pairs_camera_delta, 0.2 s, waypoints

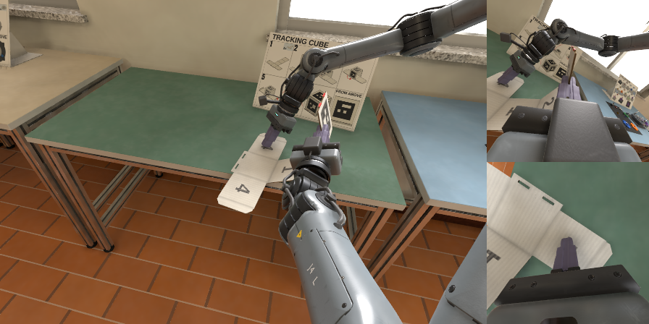R 80 -65 869, -42 77 48, -35 -63 70, 0. L 185 -69 593, 35 -66 66, 87 -3 -50, 2. Base. Camera 535, 4 -76 -65

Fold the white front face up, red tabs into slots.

R: position x=+3 y=+4 z=+3 rotation rx=+0.0 ry=+0.3 rz=-0.3 grip=+1 | L: position x=-21 y=-8 z=+5 rotation rx=-4.6 ry=+6.8 rz=-8.9 grip=-2 | base forward=+0 left=+0 turn_left=+0.0
